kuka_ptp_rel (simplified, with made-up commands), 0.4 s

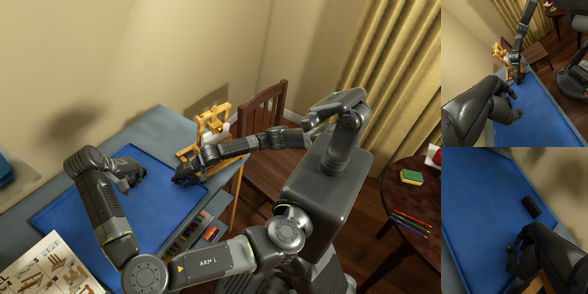R joints 48 21 -69 85 32 -56 31, 509 -9 18, 0 0 -100, 86 52 0, 11, tips 17 28 106, 18 65 107, 6 44 74, -10 40 66, -21 39 60. L joints 96 58 -77 80 123 -91 -60, 463 292 357, 0 0 -100, -1 100 0, 12, tips 15 -28 125, 16 -67 125, 7 -43 74, -10 -41 66, -22 -39 59. Torso joints 356. Base. Camera -33 641 1137, 35 -60 -72, -82 -56 7

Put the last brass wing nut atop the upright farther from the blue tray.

R: PTP_REL {A1 -0.98, A2 -0.56, A3 -0.43, A4 -1.55, A5 -1.43, A6 1.65, A7 0.06}
R: GRIP(11.4)
L: GRIP(12.2)
